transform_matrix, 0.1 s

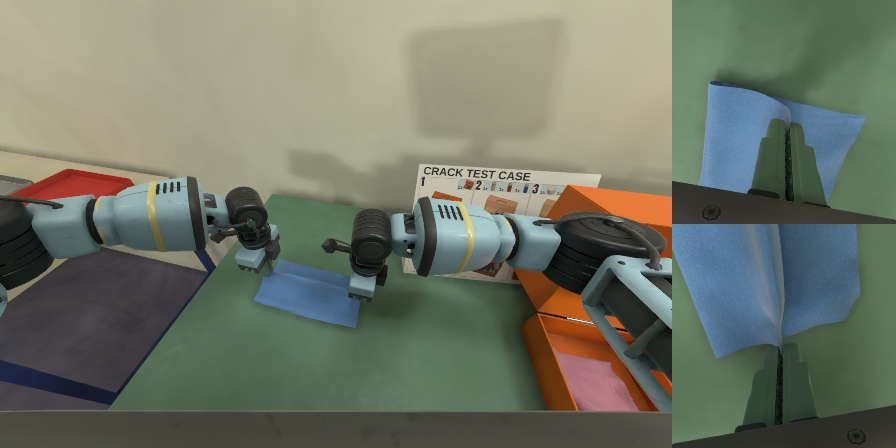R 419 -58 55, 1 2 -100, 97 -24 1, 2. L 484 179 55, 0 1 -100, 97 -25 -1, 2. Base. Head 0 44. Camera 148 0 549, 72 0 -70, 0 -100 0
right matrix: 0.238 0.971 0.011 0.419 0.971 -0.238 0.018 -0.058 0.020 0.006 -1.000 0.055; gripper: 0.002
left matrix: 0.247 0.969 -0.005 0.484 0.969 -0.247 0.009 0.179 0.008 -0.007 -1.000 0.055; gripper: 0.002
base: 0.000 0.000 0.000
head: 0.001 0.769

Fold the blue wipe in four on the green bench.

right matrix: 0.238 0.971 0.013 0.434 0.971 -0.238 0.018 -0.062 0.021 0.008 -1.000 0.041; gripper: 0.000
left matrix: 0.247 0.969 -0.001 0.498 0.969 -0.247 0.009 0.176 0.009 -0.003 -1.000 0.041; gripper: 0.000
head: 0.001 0.770
